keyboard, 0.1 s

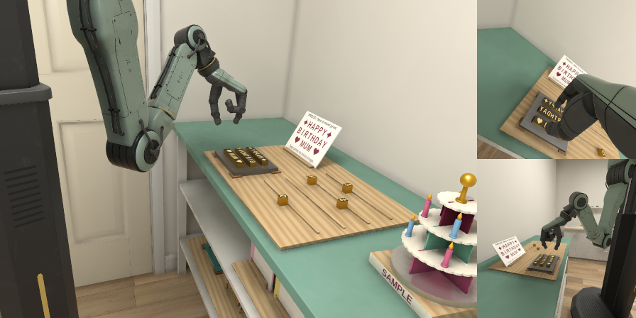R -15 305 1073, 1 100 0, 94 0 35, 23, tips 20 27 149, 20 85 150, 7 53 90, -14 48 80. Base. Camera 452, 2 38 93, 100 -6 0

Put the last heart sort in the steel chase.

esc
